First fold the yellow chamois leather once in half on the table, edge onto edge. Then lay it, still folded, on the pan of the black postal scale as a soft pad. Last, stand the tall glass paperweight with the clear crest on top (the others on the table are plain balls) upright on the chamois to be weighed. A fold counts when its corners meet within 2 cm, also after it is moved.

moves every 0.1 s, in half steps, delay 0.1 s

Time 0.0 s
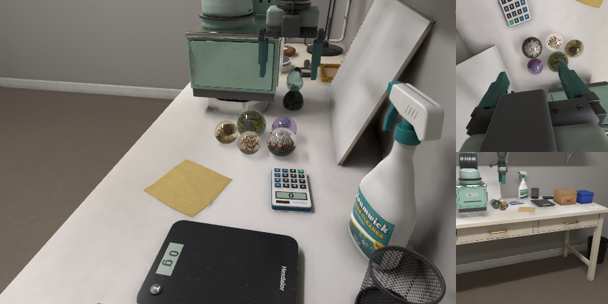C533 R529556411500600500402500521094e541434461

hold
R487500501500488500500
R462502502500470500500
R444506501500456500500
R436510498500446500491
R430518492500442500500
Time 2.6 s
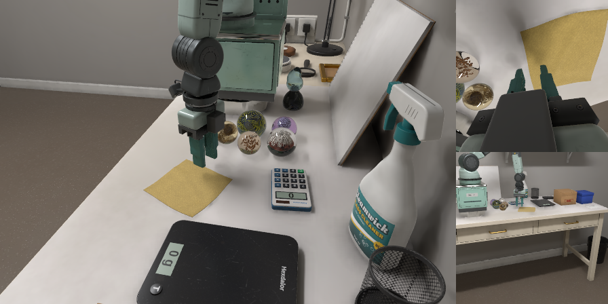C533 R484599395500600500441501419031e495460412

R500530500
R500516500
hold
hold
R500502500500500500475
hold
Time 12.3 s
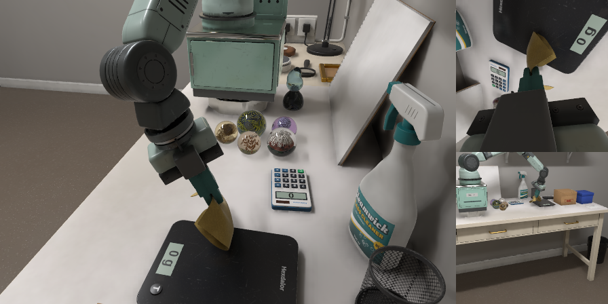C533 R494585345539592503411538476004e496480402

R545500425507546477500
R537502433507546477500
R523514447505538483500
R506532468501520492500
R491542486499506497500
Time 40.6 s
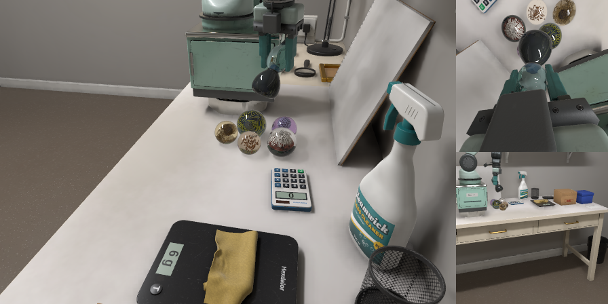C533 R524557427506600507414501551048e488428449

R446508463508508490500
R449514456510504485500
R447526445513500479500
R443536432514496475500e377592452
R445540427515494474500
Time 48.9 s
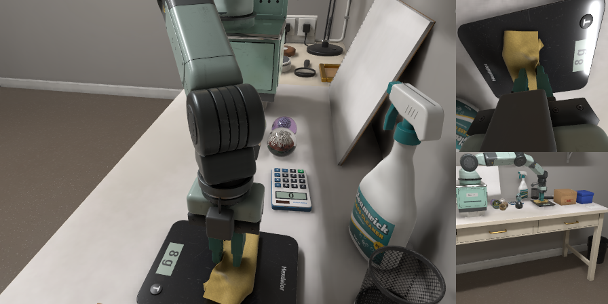C533 R497598328500600500402500521020e480502400

R496504499
R497502501
hold
R498500499
R500500500500500500490
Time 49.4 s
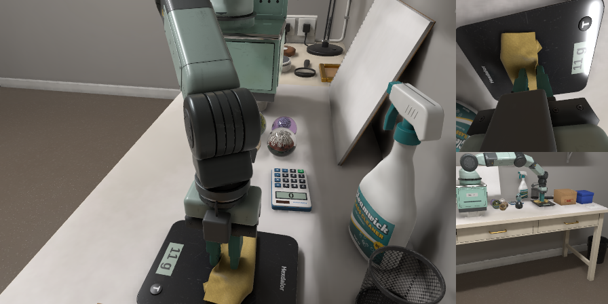C533 R496599328500600500402500521020e480503400

R500500500500500500481
hold
hold
hold
hold
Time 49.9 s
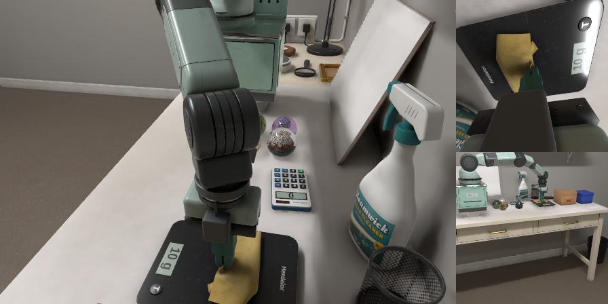C533 R496599328500600500402500521002e480503400

R502486501
R502472501
R500460500
R500454500e490474505
R500444500
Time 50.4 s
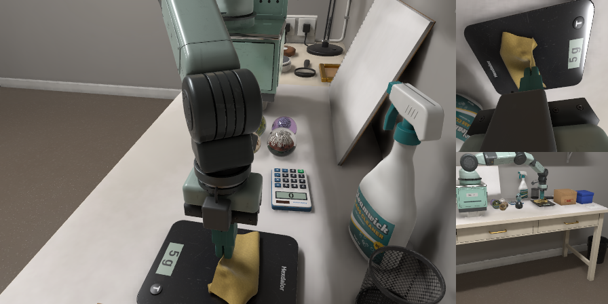C533 R496592328500600499402500521002e479499400

R497436501
R497430501
R497430503
R497432503
R497432501
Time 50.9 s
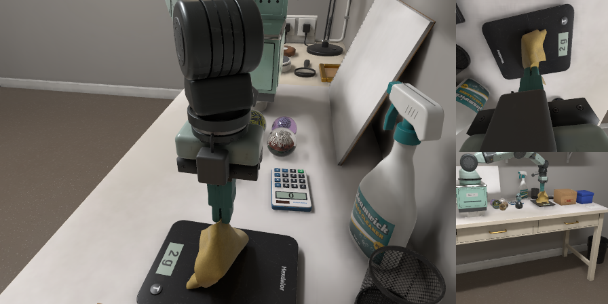C533 R496574329500600499402500521002e477488403

R499440502
R499448502
R498470499
hold
hold
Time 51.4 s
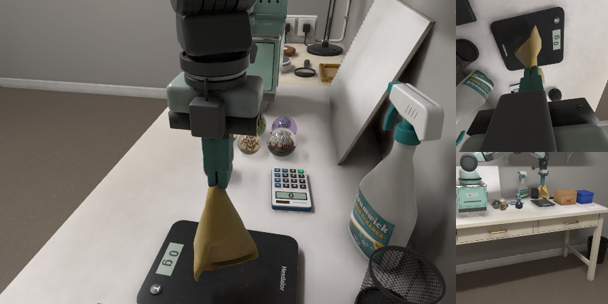C533 R495561329500600500402500521002e477480405

R502500501
hold
R500500500
hold
hold
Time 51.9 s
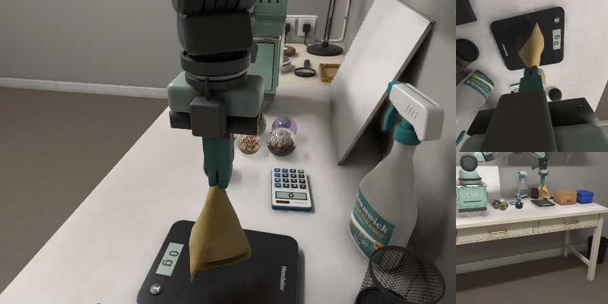C533 R495561329500600500402500521002e477480405

hold
hold
hold
hold
hold
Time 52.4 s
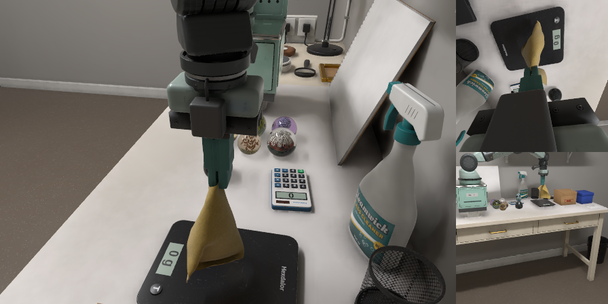C533 R495561329500600500402500521002e477480405

hold
hold
hold
hold
hold
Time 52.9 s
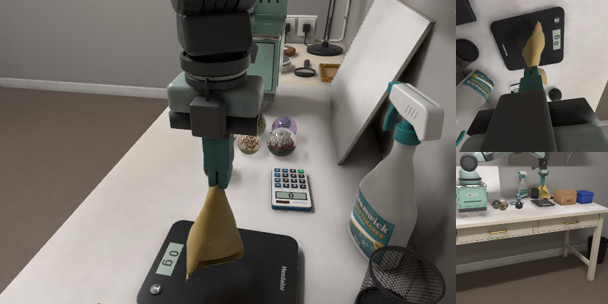C533 R495561329500600500402500521002e477480405

hold
hold
hold
hold
hold
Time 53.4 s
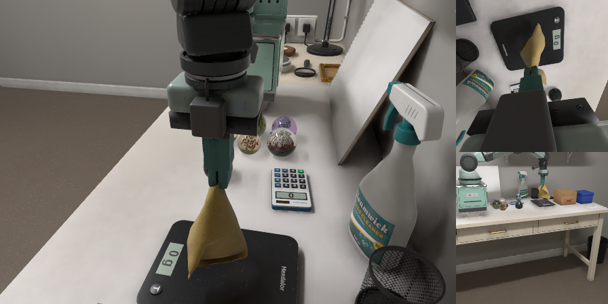C533 R495561329500600500402500521002e477480405

hold
hold
hold
hold
hold
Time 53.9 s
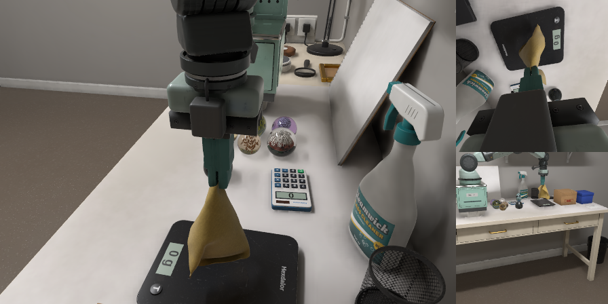C533 R495561329500600500402500521002e477480405

hold
hold
hold
hold
hold
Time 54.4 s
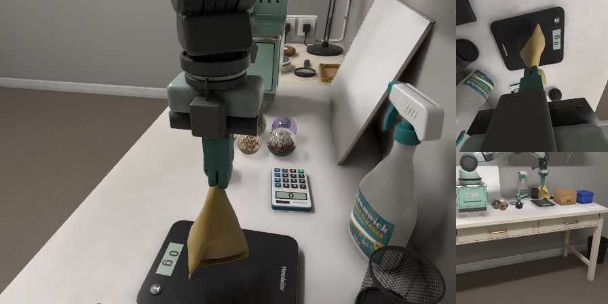C533 R495561329500600500402500521002e477480405

R494500504502502501500
R470500521503506503500
R441500539504512506500e459472522
R422500555505516509500e449464531
R416500561507518509500
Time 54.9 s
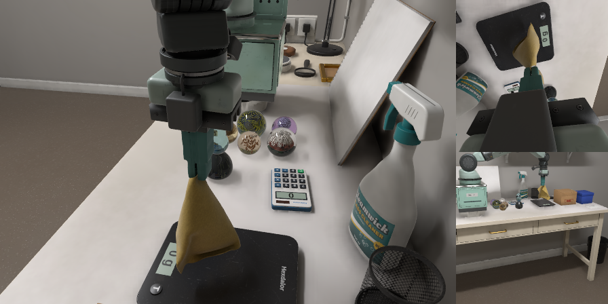C533 R487561335497600502404496527002e472476408

R410502570508520512500
R416506572508520512500
R419510574508518512500
R422512577506516511500e468468537
R425514580506516513500e470470538
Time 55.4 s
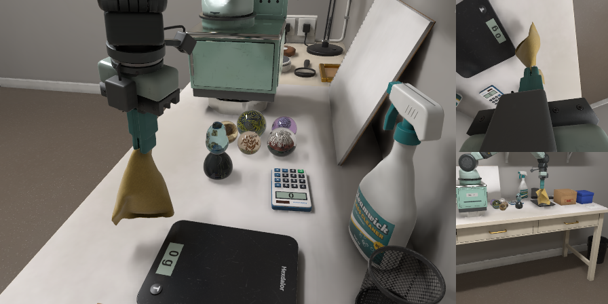C533 R464563355487599510411484543002e462465418

R430516580506516513500
R431518582506516513500
R430518584506516513500
R432520585506516513500
R440520575506514513500
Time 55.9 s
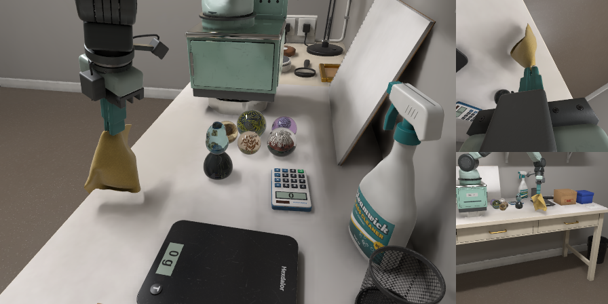C533 R444568378478596517421472555002e456457427

R468522548506510511500e496502500
R501524513506508511500e508516480
R527526487508504512500
R538526470507500509500
R541528467506500507500
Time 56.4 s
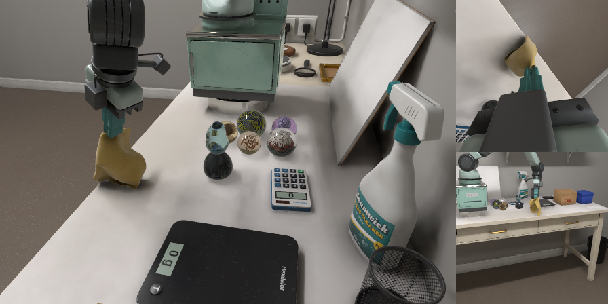C533 R442574384469592525429460558002e457459425

R540534469504500506500
R538538470504500506500
R535540471506500507500
R535542471506500507500
R534540473504500506500
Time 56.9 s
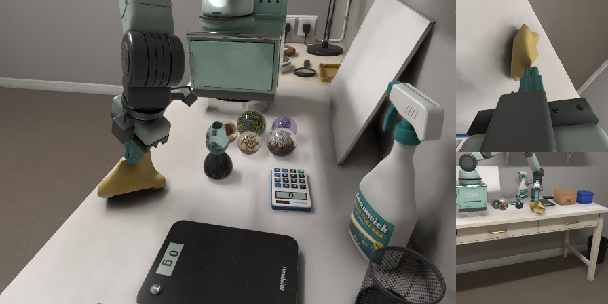C533 R452584375464588530431453556002e465470413

R537540472504500506500
R537542472503500508500e530558469
R534540473503500508500
R535536471504500506500
R533530472
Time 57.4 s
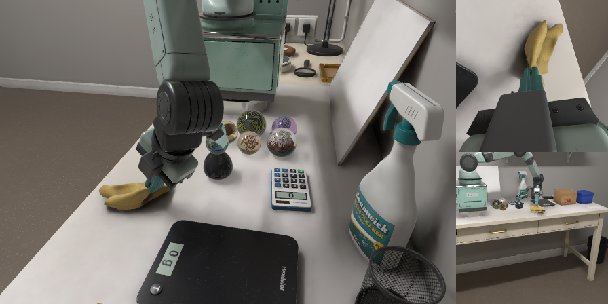C533 R462595367459585534435447554002e474485404

R528522477
R528520479
R524516482
R515510489
hold
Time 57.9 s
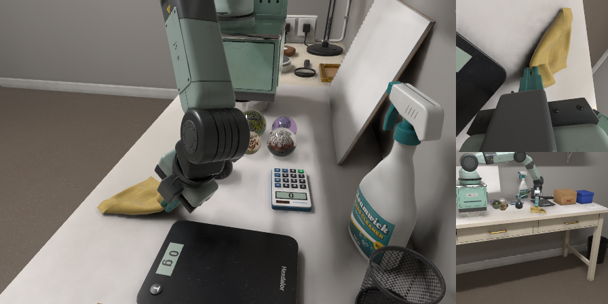C533 R469601362458584534435446554002e481496400

hold
hold
R498500499502500501500
hold
R500500500
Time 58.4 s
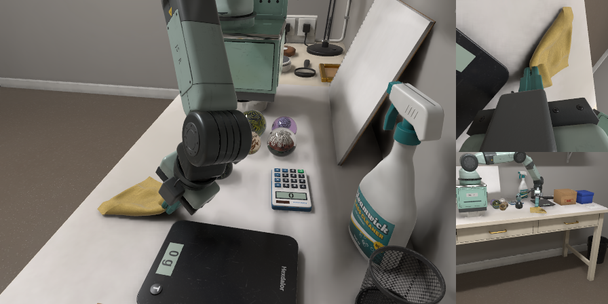C533 R469601361458584535435446553002e481497400

hold
R500500500500500500514
hold
hold
hold
R503486499500500500503
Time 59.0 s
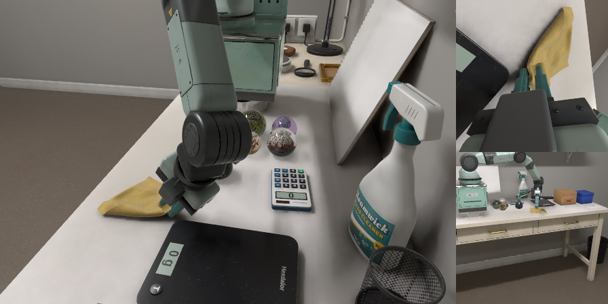C533 R469601361458584535435446553016e481497400

R509460495
R504446495497500497500
R491448501492500493500
R472464511487500484505
R457478517480500475500e418434543
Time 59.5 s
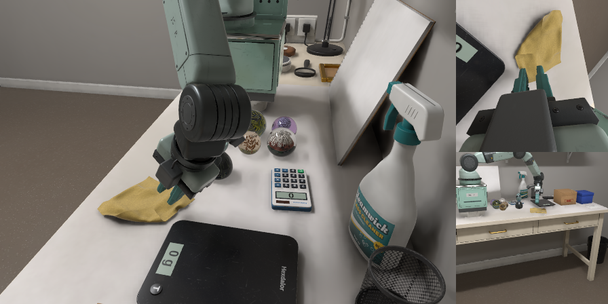C533 R469591361460586532434449555019e480488402

R445490525476502469503
R439494530473502466500
R440500532474500468503
R439506536477500472500
R442512537482502476500
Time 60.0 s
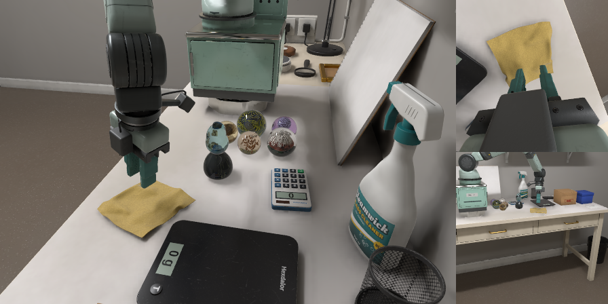C533 R455588368486598511424482563030e455472417

R452514535488502482500
R472512523491500490500
R485506511
hold
hold
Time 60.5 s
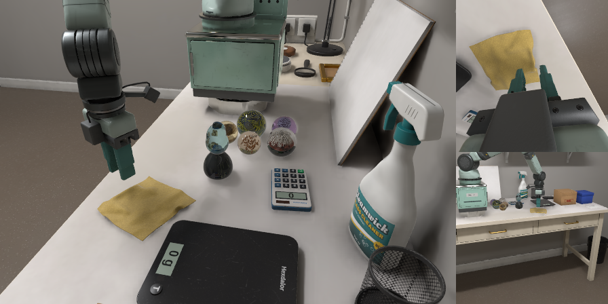C533 R445591375500600499423500564030e441471429

hold
R521500485e506508490
R544500470
R559500459500498500500
R568500454
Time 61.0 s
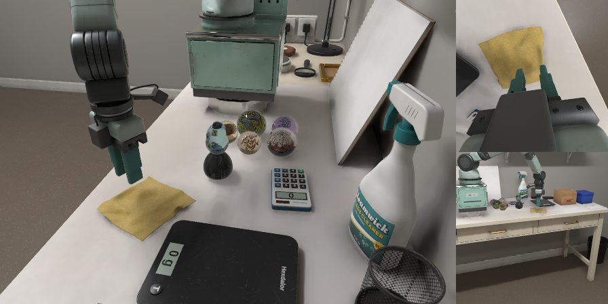C533 R451591371500600500423500564030e443472426

R570502453
R566504453
R551508462
R536510473
R519506486
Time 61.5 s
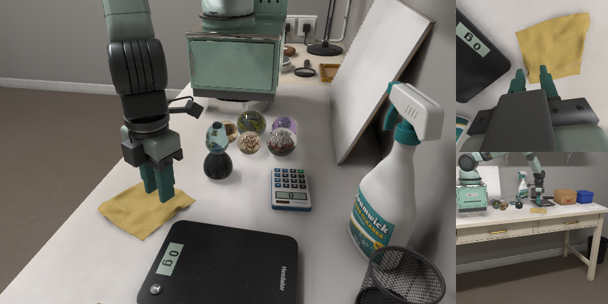C533 R467592359500600500423500564030e454476416

R506502496
hold
hold
R500520500e493520497
R500540500e493534491
